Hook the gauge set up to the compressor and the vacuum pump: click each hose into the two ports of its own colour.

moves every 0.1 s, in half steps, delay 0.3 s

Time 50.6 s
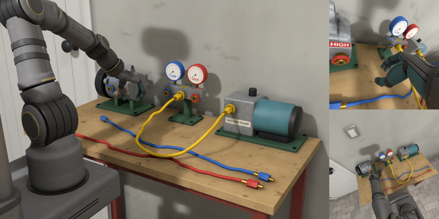C520 R466605563493597522599503516030t513518604i518561606m504561605e414522484

R455532511504472490500
R473520509503482495500
hold
R497502501
hold
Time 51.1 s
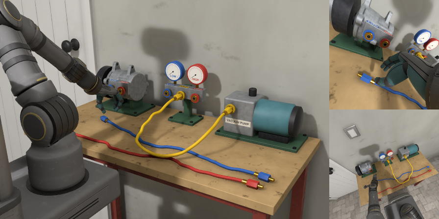C520 R449616568498597525586489549030t513518604i518561606m504561605e400528484

hold
hold
R501504503
R498510503498502499500
R496518507498504499500
R496526507497504501500
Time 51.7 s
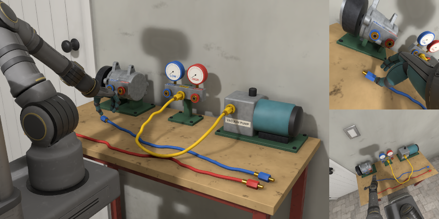C520 R447617568498597526584488552030t513518604i518561606m504561605e399529484

R497530505
R499530502500502500500
R499524502500502500500
R500516500
hold
